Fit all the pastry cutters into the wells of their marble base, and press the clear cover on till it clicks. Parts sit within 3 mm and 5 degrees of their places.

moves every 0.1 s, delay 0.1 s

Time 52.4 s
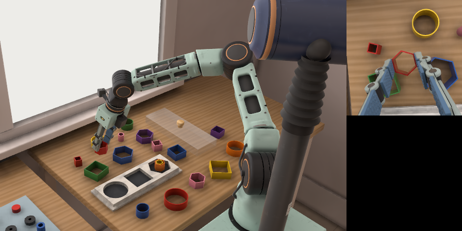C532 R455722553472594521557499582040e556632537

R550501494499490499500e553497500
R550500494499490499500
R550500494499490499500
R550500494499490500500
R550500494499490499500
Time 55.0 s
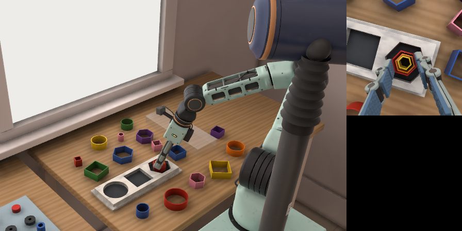C532 R504732546467594509527500596040e608633529

hold
R500500500500500500510
R500500500500500500508
hold
hold
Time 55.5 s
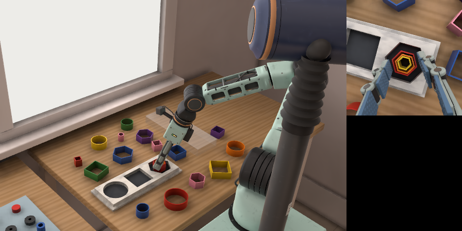C532 R504732546468594509527500596049e608633529

R501499500
R501490500
R504482499500501499516
R513484494498505497500e507488490
R523492489497509494500e508486488
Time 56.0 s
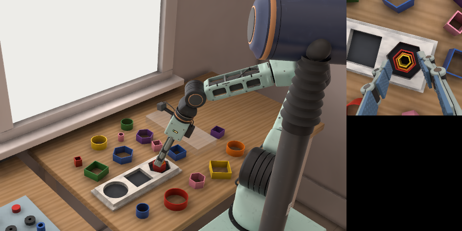C532 R506727545469595510528500596055e609631527

R528497488496512493500
R527499488495513492500
R527501488495513491500
R528501488495513491500
R529501488495514491500
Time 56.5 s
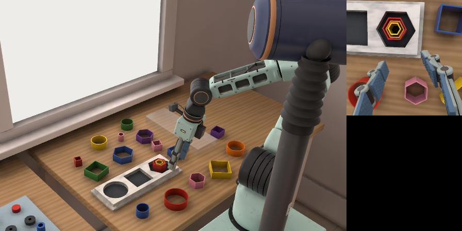C532 R520726538484598507549502587064e611623520

R528501488495514491500e500490492
R524501489496512492500
R521501491496509494500
R516502493497506496500
R512503495498504497500
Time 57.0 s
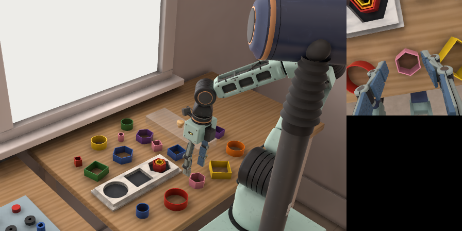C532 R533726533498600501567501574064e612617515

R506503497499502498500
hold
hold
hold
R501510500
